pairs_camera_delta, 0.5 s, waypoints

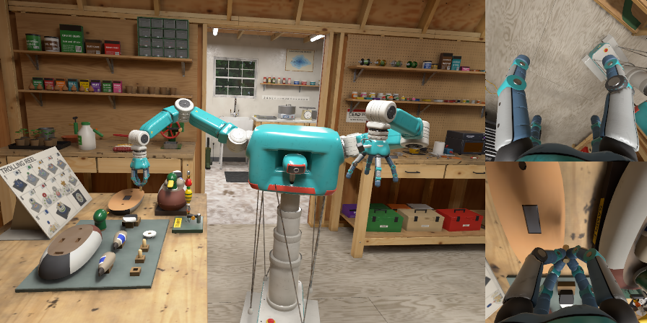R -470 102 1459, -4 97 23, 78 17 -60, 5, tips 0 -9 122, 9 0 122, 0 9 122, -10 0 122. L 423 51 1034, -4 97 22, -99 -7 14, 126, tips 0 73 123, 73 0 123, 0 -73 123, -73 0 123. Base. Camera 569, 4 -97 -23

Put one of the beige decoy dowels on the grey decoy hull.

R: position x=-71 y=-6 z=+100 rotation rx=+0.0 ry=-0.6 rz=-0.2 grip=-5 thumb thumb_x=+0 thumb_y=+18 thumb_z=-12 index index_x=-26 index_y=+0 index_z=-20 middle middle_x=-1 middle_y=-27 middle_z=-21 ring ring_x=+28 ring_y=+0 ring_z=-22 | L: position x=+0 y=+0 z=+0
